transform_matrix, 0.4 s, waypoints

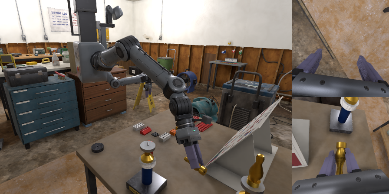R 156 -980 913, -8 -63 -77, -87 -33 36, 28. L 607 205 724, 1 -1 -100, -71 -70 0, 94. Base. Camera -221 -1316 1323, 44 83 -34, 89 -46 1
right matrix: 0.482 -0.873 -0.077 0.156 -0.701 -0.332 -0.631 -0.980 0.525 0.358 -0.772 0.913; gripper: 0.028
left matrix: 0.702 -0.712 0.007 0.607 -0.712 -0.702 -0.005 0.205 0.008 -0.001 -1.000 0.724; gripper: 0.094
base: 0.000 0.000 0.000

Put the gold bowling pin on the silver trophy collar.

right matrix: 0.782 -0.581 -0.223 0.121 -0.580 -0.549 -0.602 -0.960 0.227 0.600 -0.767 0.963; gripper: 0.000
left matrix: 0.702 -0.712 0.007 0.607 -0.712 -0.702 -0.005 0.205 0.009 -0.001 -1.000 0.724
